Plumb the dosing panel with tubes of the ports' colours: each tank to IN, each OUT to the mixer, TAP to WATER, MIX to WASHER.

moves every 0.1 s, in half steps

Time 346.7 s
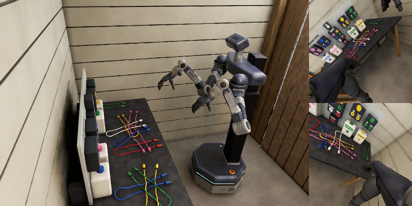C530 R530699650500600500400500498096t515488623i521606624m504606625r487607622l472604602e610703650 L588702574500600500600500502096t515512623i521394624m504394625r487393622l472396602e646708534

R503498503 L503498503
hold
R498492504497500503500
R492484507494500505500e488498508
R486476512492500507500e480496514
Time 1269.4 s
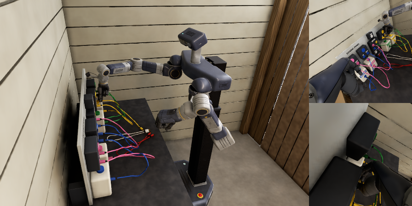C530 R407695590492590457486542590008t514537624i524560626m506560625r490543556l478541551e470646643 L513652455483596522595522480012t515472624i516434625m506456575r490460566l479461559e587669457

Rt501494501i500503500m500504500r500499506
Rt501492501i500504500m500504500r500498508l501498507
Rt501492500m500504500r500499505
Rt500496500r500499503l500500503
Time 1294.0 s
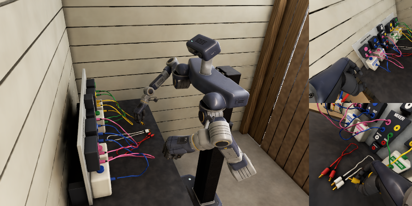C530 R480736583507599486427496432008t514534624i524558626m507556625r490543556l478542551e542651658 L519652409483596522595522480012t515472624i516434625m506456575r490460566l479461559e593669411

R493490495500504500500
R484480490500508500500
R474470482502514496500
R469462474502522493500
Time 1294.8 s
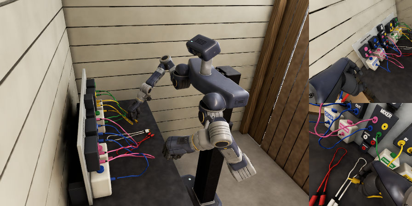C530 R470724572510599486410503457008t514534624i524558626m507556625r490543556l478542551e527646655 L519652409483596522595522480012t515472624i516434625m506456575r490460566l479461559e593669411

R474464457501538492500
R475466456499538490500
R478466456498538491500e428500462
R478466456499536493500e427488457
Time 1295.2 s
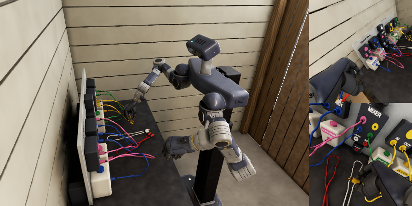C530 R464716562512598483402509484008t514534624i524558626m507556625r490543556l478542551e512649649 L519652409483596522595522480012t515472624i516434625m506456575r490460566l479461559e593669411

R481466459499536493500
R482468460498536491500
R483470462498536491500
R484470466498536491500
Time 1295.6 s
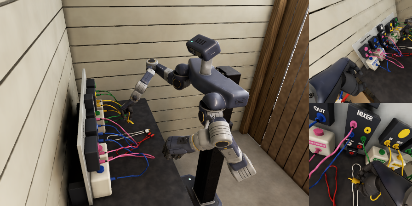C530 R460710554513597479401515508008t514534624i524558626m507556625r490543556l478542551e498647638 L519652409483596522595522480012t515472624i516434625m506456575r490460566l479461559e593669411

R485472470496536493500e457484453
R486472475495536491500e464482455
R485474479493536492500e471486459
R486476483495536494500
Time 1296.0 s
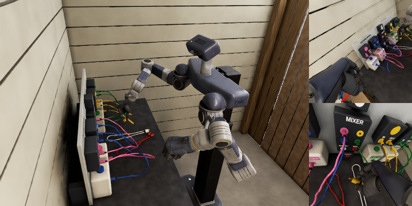C530 R456704547512595473408521534008t514534624i524558626m507556625r490543556l478542551e490644629 L519652409483596522595522480012t515472624i516434625m506456575r490460566l479461559e593669411

R487478488495536494500
R485480492495536494500
R483480496493536495500
R486482499493536495500
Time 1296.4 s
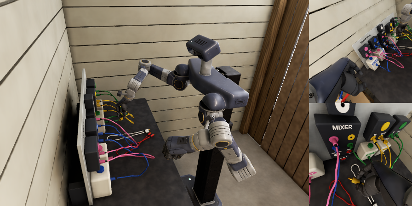C530 R452699544507593465424528559008t514534624i524558626m507556625r490543556l478542551e486643622 L519652409483596522595522480012t515472624i516434625m506456575r490460566l479461559e593669411

R484484503492536494500e491494484
R481486506490536495500e494492487
R478486508492536497500
R477488510493536498500
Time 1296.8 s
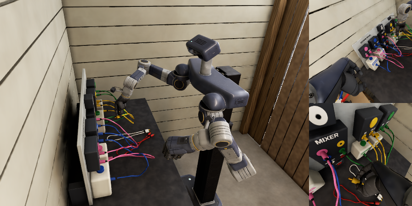C530 R447695544500591458444535575008t514534624i524558626m507556625r490543556l478542551e485642620 L519652409483596522595522480012t515472624i516434625m506456575r490460566l479461559e593669411

R474490512493536498500
R471490512490536498500
R465490511490534498500
R459492511492534499500
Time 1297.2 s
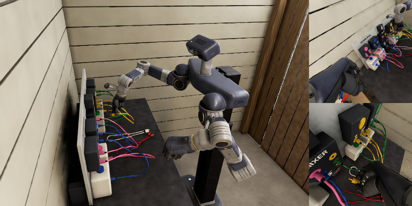C530 R441693546491588454465540584008t514534624i524558626m507556625r490543556l478542551e483643618 L519652409483596522595522480012t515472624i516434625m506456575r490460566l479461559e593669411

R457494508493530501500e492494481
R457494505496524501500e492494481
R461492504497514500500
R469494503
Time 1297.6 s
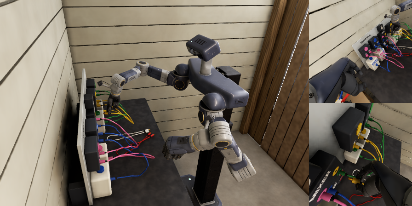C530 R430692547481586453483544588008t514534624i524557626m507556625r490543556l478542551e482643614 L519652409483596522595522480012t515472624i516434625m506456575r490460566l479461559e593669411

R479496503
R489498502
R494498502
hold
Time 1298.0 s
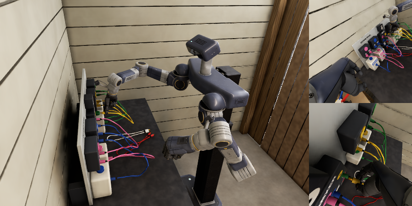C530 R426691547481586453483544588008t514534624i524558626m507556625r490543556l478542551e481643612 L519652409483596522595522480012t515472624i516434625m506456575r490460566l479461559e593669411

hold
hold
R494500500
R487500498
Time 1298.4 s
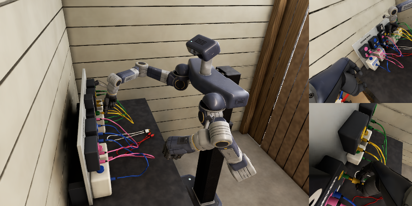C530 R425691547481586453483544588008t514534624i524558626m507556625r490543556l478542551e481643612 L519652409483596522595522480012t515472624i516434625m506456575r490460566l479461559e593669411

R479500494500500497500
R475502495
R478502495500502497500
R483498499
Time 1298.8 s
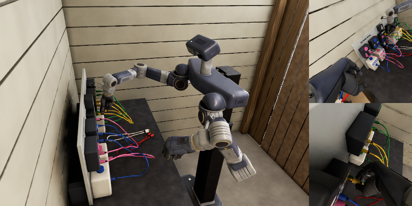C530 R420692545483587453484544588008t514534624i524558626m507557625r490543556l478542551e479644607 L519652409483596522595522480012t515472624i516434625m506456575r490460566l479461559e593669411

R487494498502500496500
R489492499503500495500
R492490499503500492500
R492490499502500493500
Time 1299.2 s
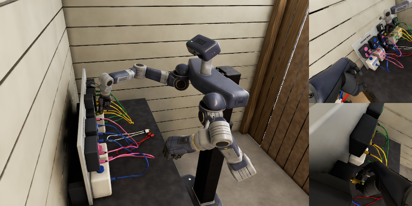C530 R418691545487589455487543589008t514534624i524558626m507557625r490543556l478542551e478643603 L519652409483596522595522479012t515472624i516434625m506456575r490460566l479461559e593669411

hold
R497496500500500500500
hold
hold
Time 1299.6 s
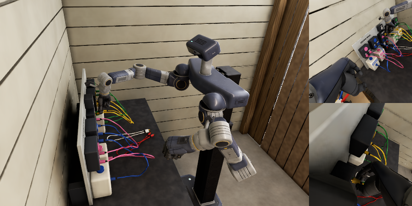C530 R418690545489589456487542590008t513534624i524558626m507557625r490543556l478542551e477642601 L519652409483596522595522479012t515472624i516434625m506456575r490460566l479461559e593669411

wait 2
R493498498
R489498496t504527489i497484494m498488494
R486498496t505528489m498487494e498492489
R485498495i497483493m499487493
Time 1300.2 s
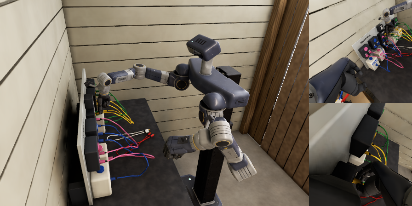C530 R417690545489589456488542590008t512535624i524557626m505557626r490543556l478542551e477642600 L520651409483596522595522479012t515472624i516434625m506456575r490460566l479461559e593669411

Rm500486493
R492498497
hold
hold
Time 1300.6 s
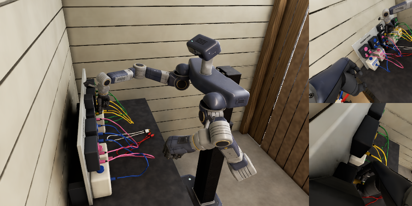C530 R416690545489589456488542590007t511535624i526556626m506557626r490543556l478542551e477642599 L519652409483596522595522479012t515472624i516434625m506456575r490460566l479461559e593669411

R489498493
R485498492
R482498492
R479498491
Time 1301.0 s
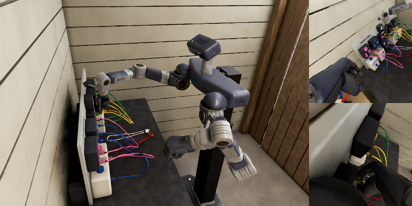C530 R416690545490589457488542590007t510536624i526556626m505558626r490543556l478542551e477642598 L520651409483596522595522479012t515472624i516434625m506456575r490460566l479461559e593669411

hold
hold
hold
R495500497500500503500t509530487i494483493m500483492
R507498502498500501500
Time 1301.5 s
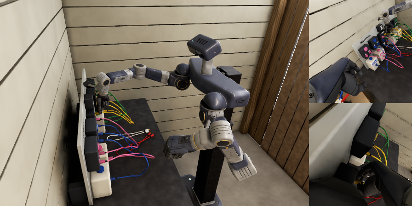C530 R416690545490590457488542590007t510536624i526556626m505558626r490543556l478542551e477642598 L520651409483596522595522479012t515472624i516434625m506456575r490460566l479461559e593669411

R508500503t507522491i496489495m500489494r500499502l500499501
R507500502500500500500t505507497i499499498m501499497r500499504l501498503
Rt505496500i500506499m501506499r500499506l500499505
Rt505494501i500507500m501506500r500499505l500499504
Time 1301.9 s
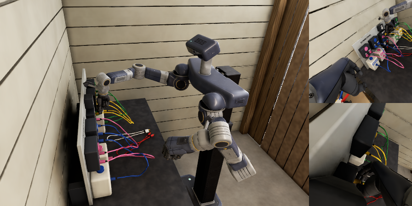C530 R416690544490590457489542590009t511535624i524558626m505559625r490542559l479540553e477642599 L519652408483596522595522480012t515472624i516434625m506456575r490460566l479461559e593669411

Rt504493501i499506500m501506500r500500502
Rt501496500m501502500r500500502l500500502
Rt500499500i500501500r500500502
Ri500499500m500499500
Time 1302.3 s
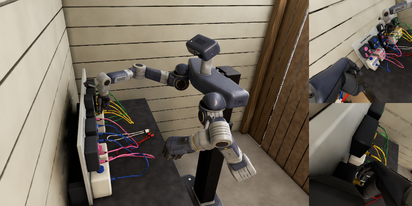C530 R416690545490590457489542590021t516529624i523565625m507565625r490541563l478540557e477642600 L519652409483596522595522480012t515472624i516434625m506456575r490460566l479461559e593669411

R511500504500502503500t499501500r500500502l501500501
R520500504499504508500r500499502l501499502
R527502503499506511500t500508498i500497499m499497499r500499501l501499501
R531504502499506511500t500502500i500498500m500499500r500499501l500499501
